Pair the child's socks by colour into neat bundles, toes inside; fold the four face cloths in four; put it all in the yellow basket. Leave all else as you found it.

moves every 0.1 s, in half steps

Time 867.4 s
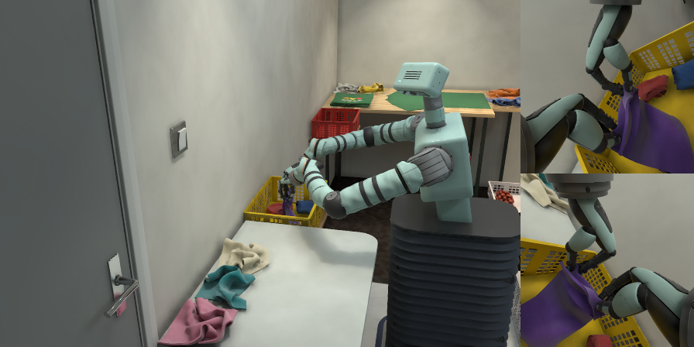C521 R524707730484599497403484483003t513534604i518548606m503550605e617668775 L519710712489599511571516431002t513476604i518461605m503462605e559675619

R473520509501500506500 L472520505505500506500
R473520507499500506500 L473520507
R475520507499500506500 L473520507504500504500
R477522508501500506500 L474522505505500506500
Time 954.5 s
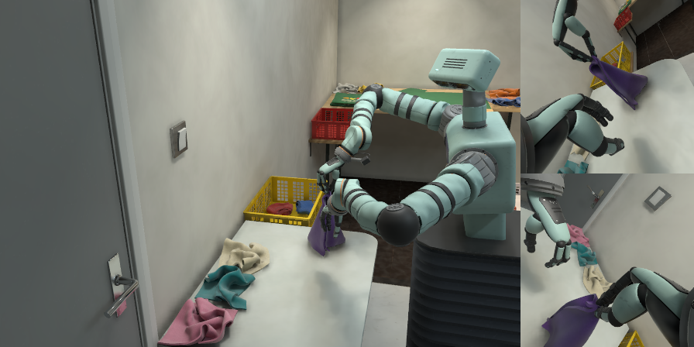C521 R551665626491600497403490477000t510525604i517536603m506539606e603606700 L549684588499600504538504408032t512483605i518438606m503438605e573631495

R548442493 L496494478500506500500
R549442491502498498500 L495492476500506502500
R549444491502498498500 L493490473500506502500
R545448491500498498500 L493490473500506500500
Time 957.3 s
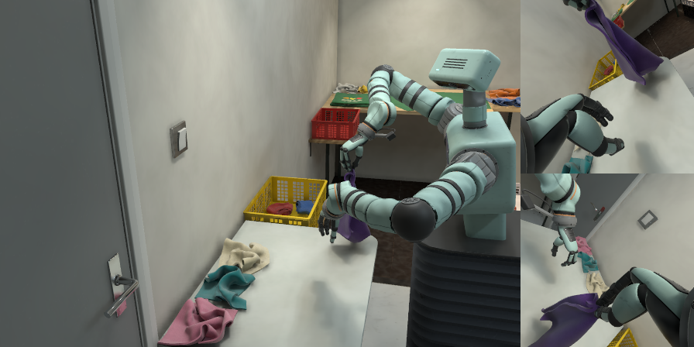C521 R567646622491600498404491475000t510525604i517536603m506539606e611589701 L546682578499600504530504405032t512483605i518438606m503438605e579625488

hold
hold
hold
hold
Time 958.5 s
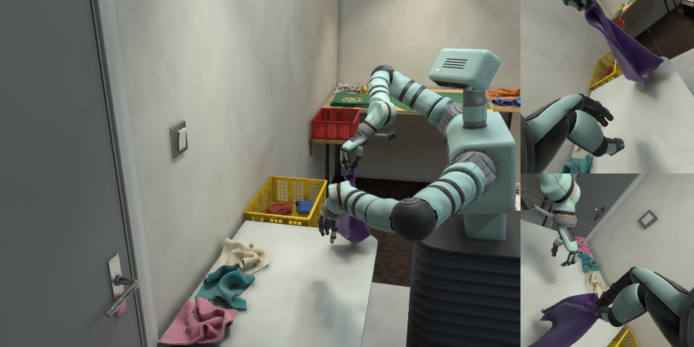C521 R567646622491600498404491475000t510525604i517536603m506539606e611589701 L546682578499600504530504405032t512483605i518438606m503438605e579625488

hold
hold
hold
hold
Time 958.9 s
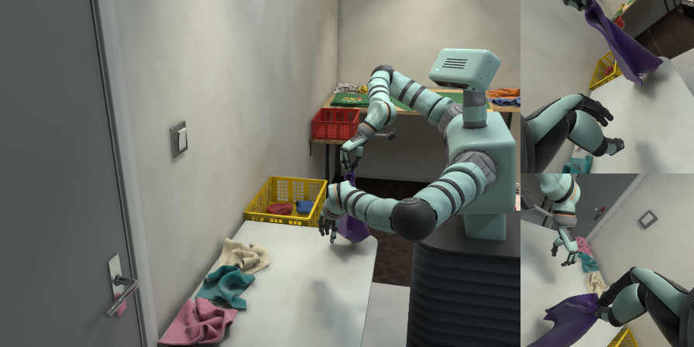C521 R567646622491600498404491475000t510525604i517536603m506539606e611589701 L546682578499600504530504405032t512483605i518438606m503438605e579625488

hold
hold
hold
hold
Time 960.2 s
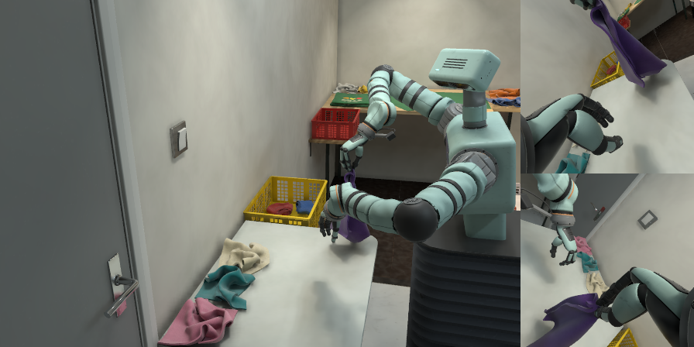C521 R567646622491600498404491475000t510525604i517536603m506539606e611589701 L547682578504600507537505407025t513479604i518442605m503441605e580625487

L516500500512482485500
L517500504512480483500
L517502506512478483500
L519504508512478483500
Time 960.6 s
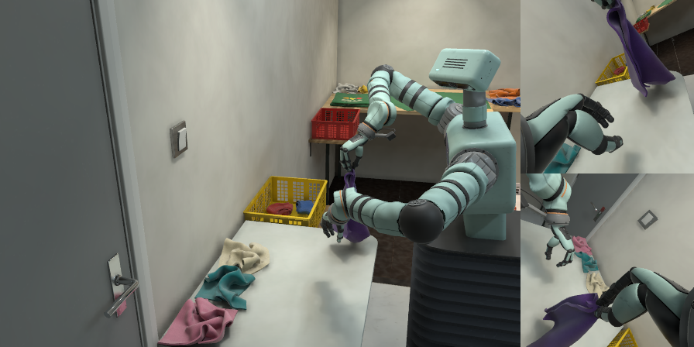C521 R567646622491600498404491475000t510525604i517536603m506539606e611589701 L550683579514597518552508415025t513479604i518442606m503442605e583625485

L519504510514478482500
L517504512514478482500
L518506514512478481500
L518506516512478483500
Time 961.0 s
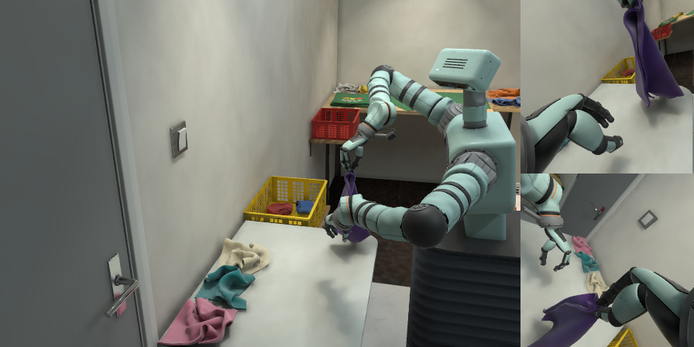C521 R567646622491600498404491475000t510525604i517536603m506539606e611589701 L554685582524592531567508426025t513479604i518442606m503442605e584627484

L518508518514478482500
L518508520514478482500
L516508520512478483500
L516510520512478483500
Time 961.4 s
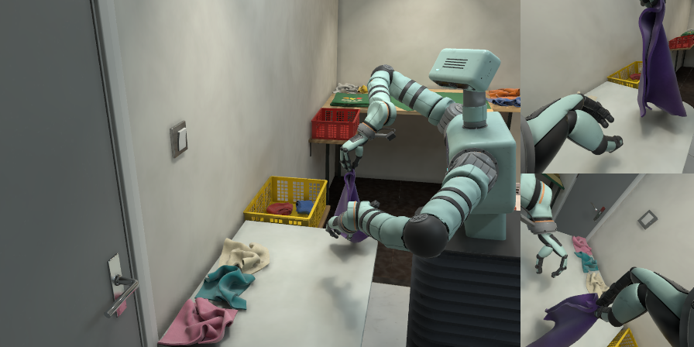C521 R567646622491600498404491475000t510525604i517536603m506539606e611589701 L558687586529584545579505439025t513479604i518442606m503442605e585634484

L516510522514480482500
L517510524514480484500
L517512528515478486500
L518514532517476490500
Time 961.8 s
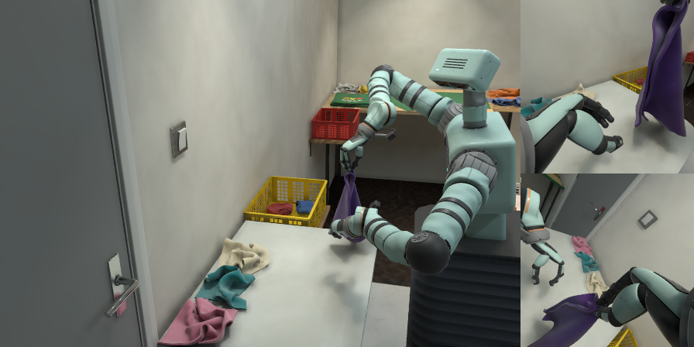C521 R567646622491600498404491475000t510525604i517536603m506539606e611589701 L561690592531575559589500453025t513479604i518442606m503442605e588646485

L518514534515478494500
L518514536515480494500
L515512531512484495500e527568525
L510508523508488497500e520548520
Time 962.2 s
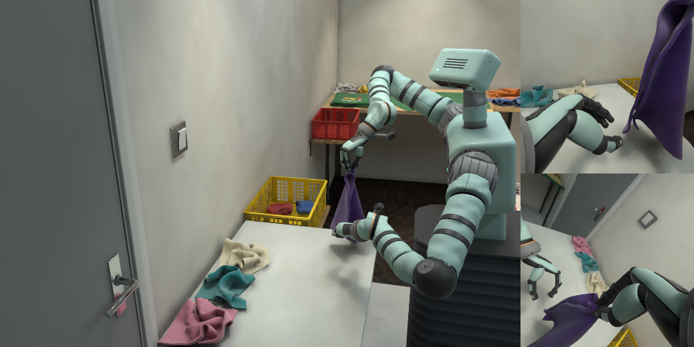C521 R567646622491600498404491475000t510525604i517536603m506539606e611589701 L564693600525566571595500467025t513479604i518442606m503442605e595664490

L507502513506492499500e513528513
Le504508504
hold
hold
hold
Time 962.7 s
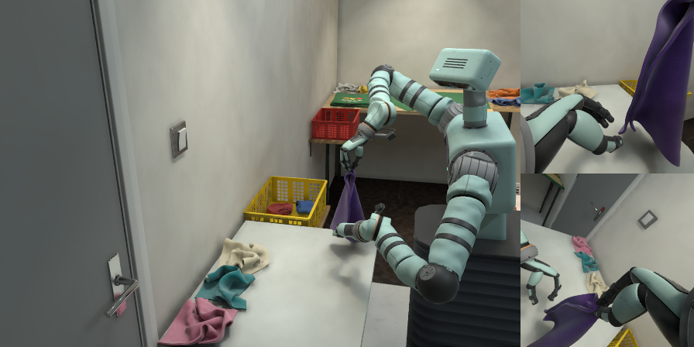C521 R567646622491600498404491475000t510525604i517536603m506539606e611589701 L564694601522564573596500471025t513479604i518442606m503442605e596667491

L503498506500498500500
L505500510500494500500
L505504512498490500500
L504504516498486500500
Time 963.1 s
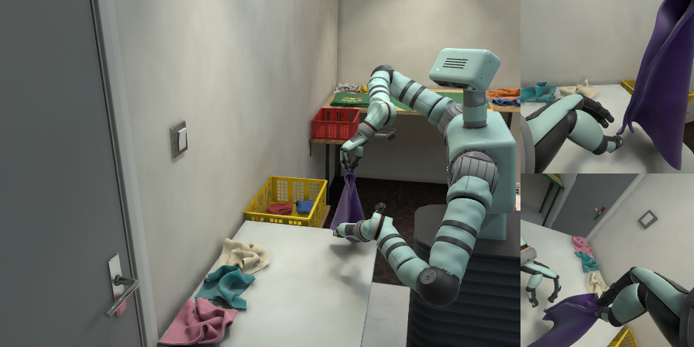C521 R567646622492600498404491475000t510525604i517536603m506539606e611589701 L565695603519564574597500475025t513479604i518442606m503442605e598671493

L504504520500484500500
L504506520500484500500
L502506520500486500500
L500504522500488500500
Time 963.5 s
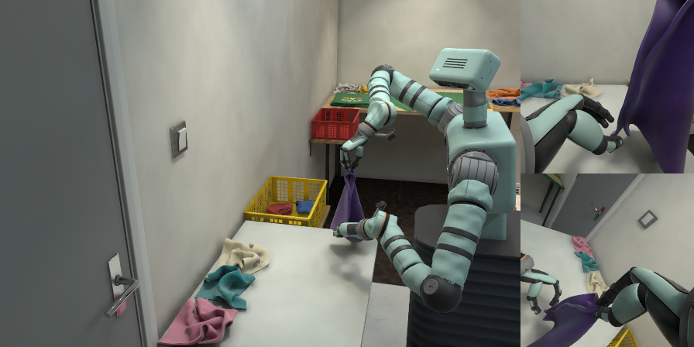C521 R567646623491600498404491475000t510525604i517536603m506539606e611589701 L565696607511564576599500486025t513479604i518442606m503442605e603681500

L498504522500488502500
L496502519500490502500
L496500517500494500500
L497500512500496500500
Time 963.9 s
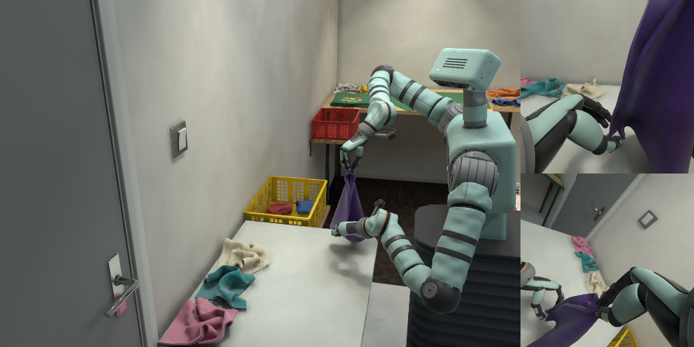C521 R567646623491600498404491475000t510525604i517536603m506539606e611589701 L563698612505564577600500493025t513479604i518442606m503442605e605686507

hold
hold
hold
hold
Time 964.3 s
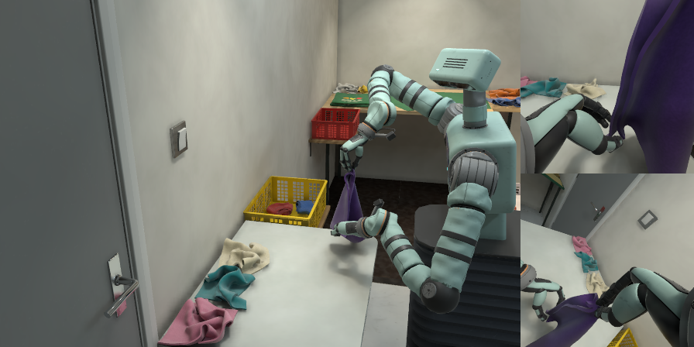C521 R567646623491600498404491475000t510525604i517536603m506539606e611589701 L563698612504564577600500494025t513479604i518442606m503442605e606687508

hold
hold
hold
hold
hold
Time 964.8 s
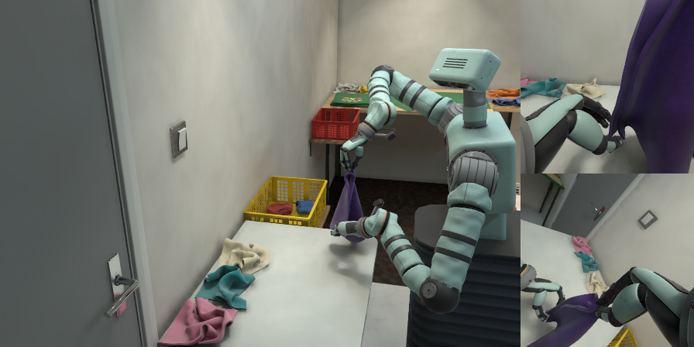C521 R567646623491600498404491475000t510525604i517536603m506539606e611589701 L563698612504564577600500494025t513479604i518442606m503442605e606687508

hold
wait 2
L498494502t500496500i500505500m500504500
L496492504t500495500i500506500m500505500
L496492504i500506500m500505500
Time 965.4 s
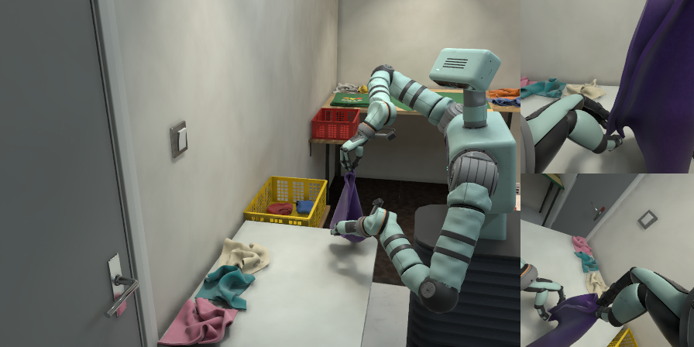C521 R567646623491600498404491475000t510525604i517536603m506539606e611589701 L562697613504564577600500494019t513477605i518446606m503445605e605687509

L498492502t500496500i500507500m500505500
Lt500496500i500507500m500505500
Lt500496500i500507499m500505500
Lt500495500i500507499m500505500
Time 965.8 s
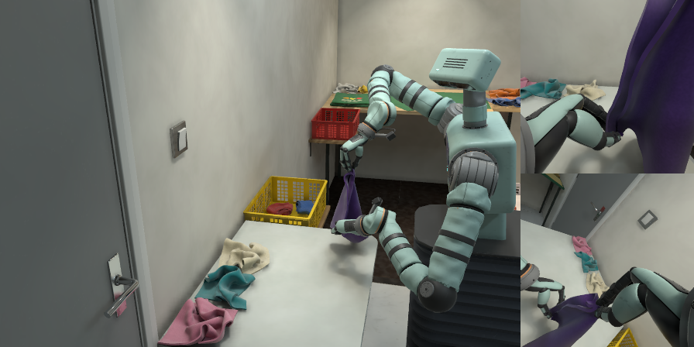C521 R567646623491600498404491475000t510525604i517536603m506539606e611589701 L562697613504564577600500494007t513472605i518454606m503451605e604687509

Lt500495500i500506499m500505500
Lt500495500i500506499m500505500
Lt500493499i500506498m500506499
Lt500492499m500506499
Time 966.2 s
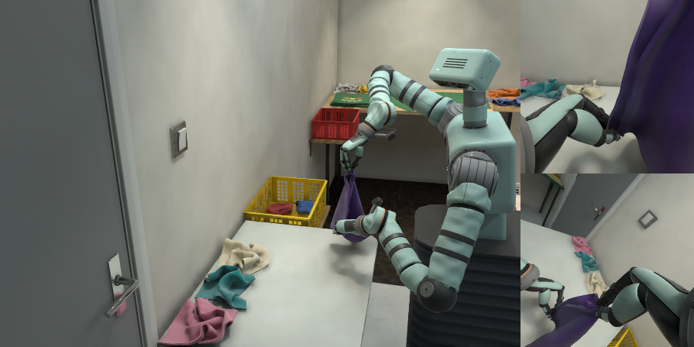C521 R567646623491600498404491475000t510525604i517536603m506539606e611589701 L562697613504564577600500494001t513470605i519457606m503457606e604687509

Lt500497499i499503499m500506500
Lt501489496i498508497m500503498
Lt502480493i497513495m501505497
Lt503474489i497516492m501506495
